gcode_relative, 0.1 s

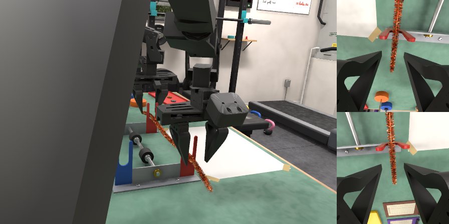R 409 -134 62, 4 -2 -100, 97 -22 4, 40. L 480 188 60, 2 6 -100, -98 19 -1, 40. Camera 102 -499 291, 52 80 -29, 85 -53 6

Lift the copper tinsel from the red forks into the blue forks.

T1 G91 G1 X0.1 Y0.1 Z-5.3
T2 G91 G1 X0.1 Y0.0 Z-5.4 A-0.1 B0.0 C-0.1 S40.1
